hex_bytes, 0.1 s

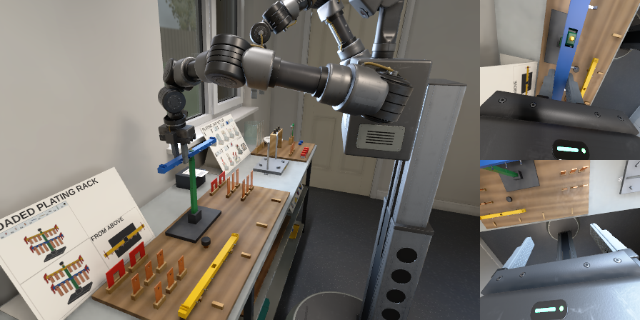R 71 145 1102, 0 100 0, 30 0 95, 110. L -196 342 901, 6 99 13, 93 0 -37, 22. Base. Camera 654, 0 36 93, 100 -1 0

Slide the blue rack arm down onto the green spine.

8008008008008008000007F3801846800800800FFF800800800
